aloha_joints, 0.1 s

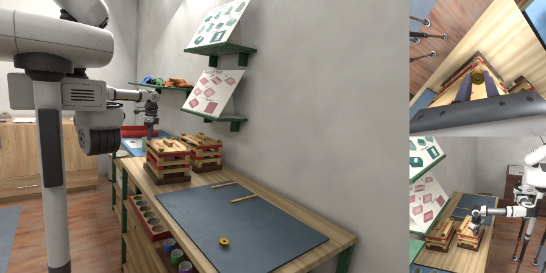R joints -101 107 91 94 73 89 -139, 562 426 189, -1 0 -100, 55 84 0, 27. Torso joints 645. Base. Camera 116 -753 490, 55 80 -21, 83 -55 9
[-1.759, 1.871, 1.581, 1.633, 1.275, 1.548, -2.431, 0.25, 0.645, 0.000, 0.000, 0.000]

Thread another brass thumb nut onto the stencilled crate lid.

[-1.755, 1.824, 1.538, 1.633, 1.322, 1.591, -1.954, 0.16, 0.646, 0.000, 0.000, 0.000]
